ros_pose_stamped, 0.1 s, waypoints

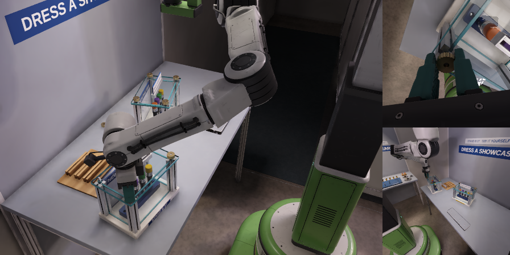R 450 466 186, 0 0 -100, 61 -79 0, 24. Base. Camera 37 965 906, 32 -72 -61, -91 -42 1
pose: {position: {x: 0.4498, y: 0.4657, z: 0.1858}, orientation: {x: -0.947, y: -0.322, z: -0.001, w: 0.002}}
gripper: {position: 0.0245}
base: {forward: 0.0000, left: 0.0000, turn_left: 0.000}

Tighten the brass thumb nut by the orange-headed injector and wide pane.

pose: {position: {x: 0.4503, y: 0.4655, z: 0.1864}, orientation: {x: -0.944, y: -0.329, z: -0.003, w: 0.000}}
gripper: {position: 0.0315}
base: {forward: 0.0001, left: 0.0000, turn_left: 0.000}
